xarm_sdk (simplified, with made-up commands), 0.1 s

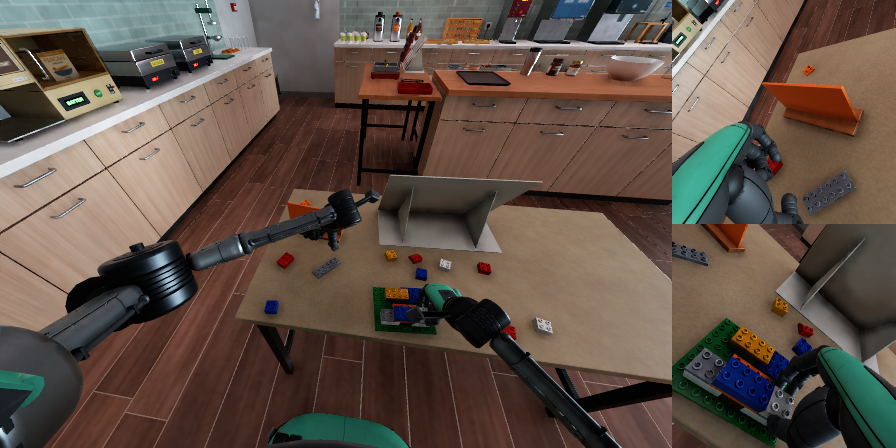R 406 -184 772, 0 1 -100, 100 6 0, 25, tips 15 26 124, 24 66 125, 5 66 124, -10 43 56, -22 42 51. L 547 100 856, 0 -1 -100, -70 -71 1, 24, tips 16 -20 106, 16 -74 108, 6 -44 74, -10 -40 66, -21 -39 59. Base. Head 7 40. Camera 115 11 1352, 71 9 -70, 12 -99 -1
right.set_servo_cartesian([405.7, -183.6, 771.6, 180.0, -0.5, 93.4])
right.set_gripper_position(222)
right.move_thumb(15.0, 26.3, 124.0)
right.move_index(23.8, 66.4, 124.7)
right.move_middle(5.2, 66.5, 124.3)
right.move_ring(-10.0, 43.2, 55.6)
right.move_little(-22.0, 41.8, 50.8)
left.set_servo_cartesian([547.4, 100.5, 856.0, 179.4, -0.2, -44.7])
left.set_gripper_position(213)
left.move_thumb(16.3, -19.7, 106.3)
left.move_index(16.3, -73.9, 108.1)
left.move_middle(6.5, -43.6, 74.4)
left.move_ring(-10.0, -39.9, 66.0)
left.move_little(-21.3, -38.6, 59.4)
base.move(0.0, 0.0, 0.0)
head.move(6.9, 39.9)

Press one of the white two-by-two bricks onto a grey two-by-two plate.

right.set_servo_cartesian([404.8, -184.8, 769.3, 180.6, -0.4, 93.4])
right.set_gripper_position(94)
right.move_thumb(16.0, 36.8, 120.9)
right.move_index(23.3, 61.4, 124.2)
right.move_middle(5.2, 61.5, 122.8)
right.move_ring(-10.1, 43.5, 55.5)
right.move_little(-21.6, 41.8, 50.7)
left.set_servo_cartesian([548.8, 100.2, 855.4, 179.4, -0.1, -44.7])
left.set_gripper_position(214)
left.move_thumb(16.3, -19.9, 106.8)
left.move_index(15.9, -73.9, 108.0)
left.move_middle(6.5, -43.6, 74.6)
left.move_ring(-10.1, -39.9, 65.3)
left.move_little(-21.1, -38.7, 59.5)
base.move(0.1, 0.0, 0.0)
